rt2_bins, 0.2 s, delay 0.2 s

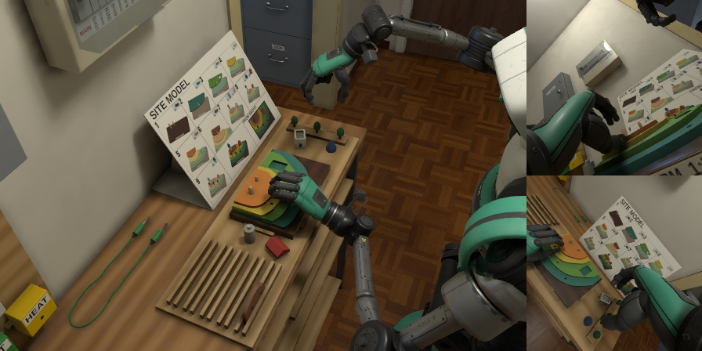R 523 -213 215, -1 0 -100, 94 35 -1, 60, tips 15 9 124, 24 84 126, 6 85 125, -10 40 66, -22 39 60. L 563 11 94, 96 1 -28, -28 0 -96, 22, tips 15 -18 125, 20 -56 120, 5 -55 117, -14 -54 114, -23 -52 103. Base. Camera 190 780 973, 33 -63 -70, -90 -43 -4

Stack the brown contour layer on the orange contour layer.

0 128 128 128 128 128 128 95 128 128 128 128 128 128 128 128 128 128 128 128 128 128 128 126 141 141 128 155 127 151 128 127 128 128 127 129 128 127 129 129 123 130 127 124 127 128 128 128
